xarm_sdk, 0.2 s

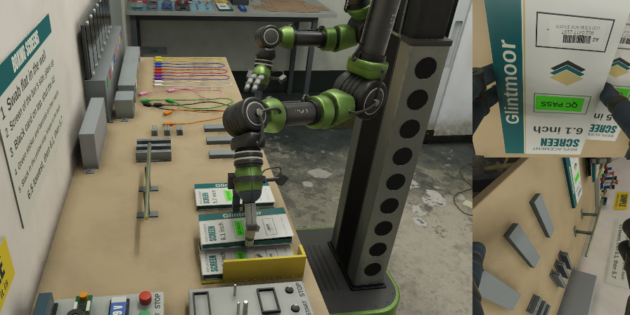R 317 -59 911, 36 80 -47, 19 43 88, 126, tips 0 -75 146, 12 75 146, -12 74 147. L 426 458 851, 0 0 -100, 1 100 0, 89, tips 0 53 145, 12 -52 146, -12 -52 146. Base. Camera 590 1213 1463, -15 -85 -50, -99 15 5
right.set_servo_cartesian([317.3, -59.2, 911.3, 118.0, 0.0, 155.6])
right.set_gripper_position(850)
right.move_thumb(0.0, -75.0, 145.7)
right.move_index(11.5, 74.6, 146.5)
right.move_middle(-11.5, 73.9, 146.6)
left.set_servo_cartesian([425.8, 458.3, 850.8, -179.8, 0.0, 179.5])
left.set_gripper_position(597)
left.move_thumb(0.0, 53.4, 145.1)
left.move_index(11.5, -52.3, 146.5)
left.move_middle(-11.5, -52.4, 146.5)
base.move(0.0, 0.0, 0.0)

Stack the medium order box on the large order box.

right.set_servo_cartesian([317.3, -58.7, 911.3, 118.0, 0.0, 155.6])
right.move_thumb(0.0, -75.0, 145.8)
right.move_index(11.5, 74.5, 146.5)
right.move_middle(-11.5, 73.6, 146.2)
left.set_servo_cartesian([427.7, 487.0, 842.9, -180.1, 0.1, 179.5])
left.set_gripper_position(498)
left.move_thumb(0.0, 44.0, 145.5)
left.move_index(11.5, -44.8, 146.7)
left.move_middle(-11.5, -44.8, 146.7)
